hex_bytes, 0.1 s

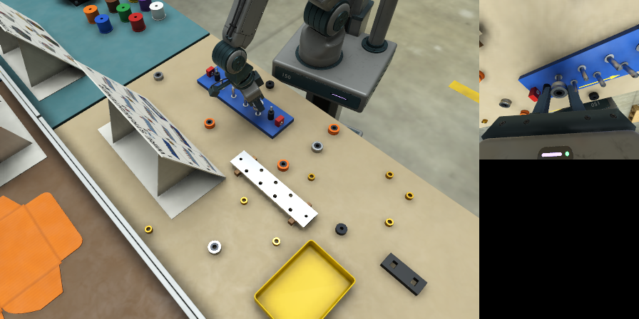R 20 816 743, 32 94 14, -41 1 91, 33. Base. Camera 883, -4 83 55, 100 4 0

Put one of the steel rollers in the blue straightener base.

8137FF82D800800800FFB800800800
